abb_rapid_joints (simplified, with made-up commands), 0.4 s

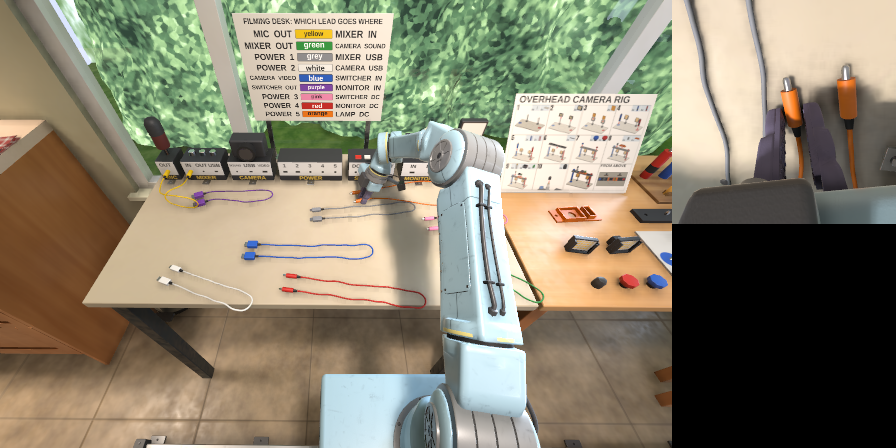R joints 8 62 22 67 -19 66 -118, 694 98 816, -9 32 -94, 97 25 0, 15. Torso joints 484. Base. Head 0 49. Camera 18 185 1469, 66 0 -75, 0 -100 0
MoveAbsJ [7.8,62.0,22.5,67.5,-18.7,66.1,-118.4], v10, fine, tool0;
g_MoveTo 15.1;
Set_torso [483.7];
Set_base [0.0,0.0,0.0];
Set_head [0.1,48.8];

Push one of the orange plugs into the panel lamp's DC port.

MoveAbsJ [7.7,62.1,22.5,67.4,-18.7,66.0,-118.3], v10, fine, tool0;
g_MoveTo 0.0;
Set_head [0.0,48.8];
